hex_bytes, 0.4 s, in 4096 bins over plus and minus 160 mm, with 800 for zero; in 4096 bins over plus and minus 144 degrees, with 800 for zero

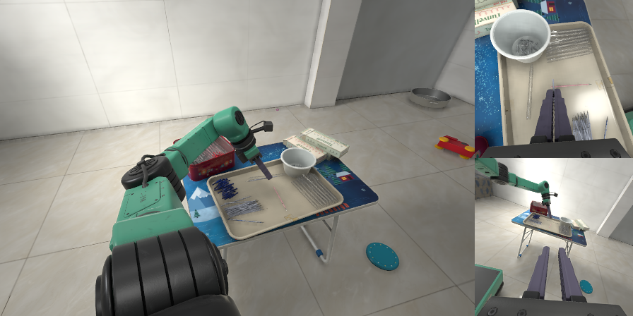R 366 359 47, -38 28 88, 88 -19 44, 16. L 97 513 581, 51 86 2, 25 -13 -96, 2. Camera 1049, 0 61 79, 100 0 0

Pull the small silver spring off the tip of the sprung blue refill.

804800806800800800CBD8328547E77FB8047E1FEE
